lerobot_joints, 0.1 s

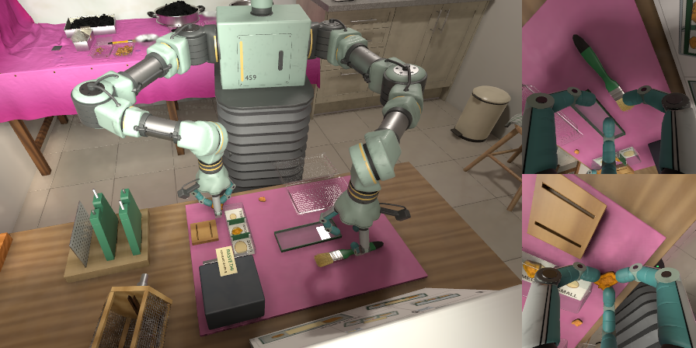R joints 86 41 -99 115 -127 97 38, 442 -176 18, 0 0 -100, -99 -13 0, 25, tips 0 -22 132, 17 9 132, -17 10 132. L joints 93 17 -99 58 -116 104 14, 628 136 79, -2 2 -100, 100 9 -2, 42, tips 0 29 133, 24 -15 132, -25 -15 132. Torso joints 302. Base. Camera 1051 -126 688, -73 9 -67, 12 99 1
{"right_j1.pos": 86.5, "right_j2.pos": 40.6, "right_j3.pos": -98.9, "right_j4.pos": 114.6, "right_j5.pos": -127.0, "right_j6.pos": 97.2, "right_j7.pos": 38.0, "right_grip.pos": 17, "right_thumb_x.pos": 0.0, "right_thumb_y.pos": -22.2, "right_thumb_z.pos": 132.3, "right_index_x.pos": 16.9, "right_index_y.pos": 9.2, "right_index_z.pos": 131.8, "right_middle_x.pos": -16.9, "right_middle_y.pos": 9.9, "right_middle_z.pos": 132.1, "left_j1.pos": 93.0, "left_j2.pos": 16.5, "left_j3.pos": -98.8, "left_j4.pos": 58.1, "left_j5.pos": -116.2, "left_j6.pos": 104.1, "left_j7.pos": 13.6, "left_grip.pos": 29, "left_thumb_x.pos": 0.0, "left_thumb_y.pos": 29.4, "left_thumb_z.pos": 132.5, "left_index_x.pos": 24.5, "left_index_y.pos": -14.6, "left_index_z.pos": 132.2, "left_middle_x.pos": -24.8, "left_middle_y.pos": -14.6, "left_middle_z.pos": 132.3, "t1.pos": 302.2, "forward.pos": 0.0, "left.pos": 0.0, "turn_left.pos": 0.0}

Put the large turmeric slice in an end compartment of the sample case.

{"right_j1.pos": 91.0, "right_j2.pos": 37.5, "right_j3.pos": -98.1, "right_j4.pos": 109.1, "right_j5.pos": -122.4, "right_j6.pos": 99.3, "right_j7.pos": 29.4, "right_grip.pos": 7, "right_thumb_x.pos": 0.0, "right_thumb_y.pos": -20.1, "right_thumb_z.pos": 131.1, "right_index_x.pos": 13.6, "right_index_y.pos": 7.5, "right_index_z.pos": 130.1, "right_middle_x.pos": -12.9, "right_middle_y.pos": 6.9, "right_middle_z.pos": 130.1, "left_j1.pos": 93.0, "left_j2.pos": 16.5, "left_j3.pos": -98.8, "left_j4.pos": 58.0, "left_j5.pos": -116.2, "left_j6.pos": 104.1, "left_j7.pos": 13.6, "left_grip.pos": 29, "left_thumb_x.pos": 0.0, "left_thumb_y.pos": 28.7, "left_thumb_z.pos": 132.4, "left_index_x.pos": 24.0, "left_index_y.pos": -14.1, "left_index_z.pos": 131.5, "left_middle_x.pos": -24.8, "left_middle_y.pos": -14.7, "left_middle_z.pos": 132.2, "t1.pos": 302.2, "forward.pos": 0.2, "left.pos": -0.2, "turn_left.pos": 0.0}
